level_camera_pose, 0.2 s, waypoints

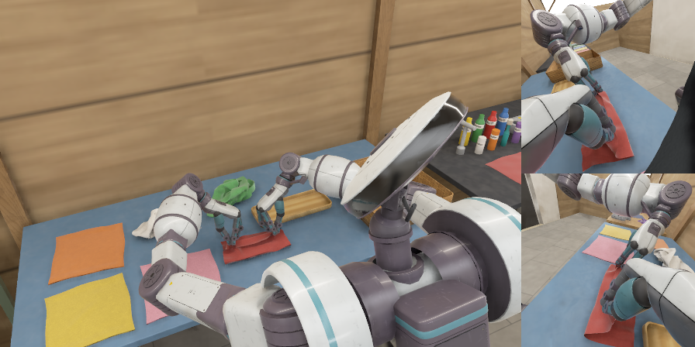R 7 1019 1181, 13 94 -31, -95 4 -30, 0, tips 21 51 153, 31 61 154, 4 60 154. L -149 1021 1134, 12 94 -31, -95 2 -30, 0, tips 19 -50 153, 30 -59 154, 5 -62 155. Base. Camera 1898, -2 55 84, 100 4 0
R502755545513594469405504470000t500500500i500500500m500500500 L463755533512594469405502470000t500500500i500500500m500500500 B500500500

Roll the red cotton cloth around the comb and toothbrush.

R504754540510596473405502470000t505534484i497477489m503490494 L465755529511596474405502469000t506467485i498521490m502512493
